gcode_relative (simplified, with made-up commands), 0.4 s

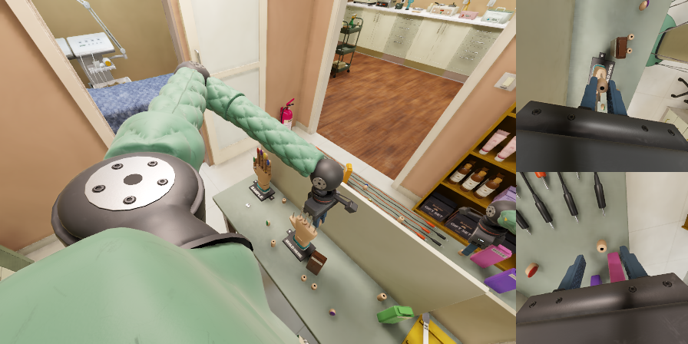R 984 -160 880, 0 -14 -99, 100 0 0, 60. L 489 230 1059, 0 -14 -99, -100 0 0, 17. Base. Head 53 46. Camera 115 68 1676, 41 55 -73, 80 -60 -1

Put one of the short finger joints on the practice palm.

T1 G91 G1 X-0.7 Y-4.1 Z-32.4 A-0.3 B-0.3 C0.0 S39.9
T2 G91 G1 X-0.2 Y0.3 Z-35.9 A0.0 B0.0 C0.0 S0.0
